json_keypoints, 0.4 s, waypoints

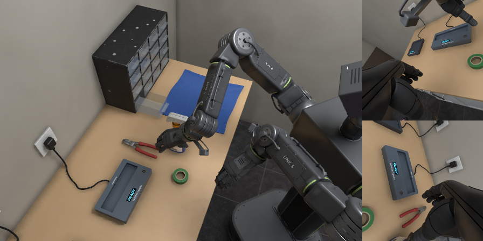R 533 -248 1100, -13 -27 -95, 97 -25 -6, 80, tips 12 -7 104, 18 86 105, 3 85 105, -10 86 103, -23 86 87. L 406 -64 1126, 0 0 -100, -100 0 0, 81, tips 13 10 103, 18 -89 104, 3 -89 105, -11 -90 102, -24 -88 86. Camera 727 265 1977, -24 -56 -79, -92 39 1
{"right": {"points": [547.9, -215.4, 1214.6, 484.5, -235.6, 1103.0, 581.0, -260.7, 1097.3], "thumb": [12.4, -7.1, 104.3], "index": [17.6, 85.5, 105.2], "middle": [3.3, 85.2, 105.4], "ring": [-10.1, 85.7, 102.5], "little": [-23.4, 85.5, 87.1]}, "left": {"points": [406.2, -64.4, 1246.0, 355.7, -64.4, 1126.1, 456.3, -64.2, 1125.9], "thumb": [12.6, 10.3, 103.3], "index": [17.8, -89.0, 104.3], "middle": [3.3, -89.5, 105.3], "ring": [-10.6, -90.1, 102.1], "little": [-23.6, -87.8, 85.8]}}

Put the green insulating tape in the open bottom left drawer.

{"right": {"points": [513.1, -221.4, 1101.0, 472.6, -192.7, 981.0, 554.3, -249.9, 981.1], "thumb": [12.4, -6.4, 104.3], "index": [17.6, 84.0, 105.2], "middle": [3.3, 84.3, 105.4], "ring": [-10.1, 84.8, 102.5], "little": [-23.4, 84.8, 87.3]}, "left": {"points": [406.1, -64.6, 1246.0, 355.7, -64.6, 1126.0, 456.3, -64.5, 1125.9]}}
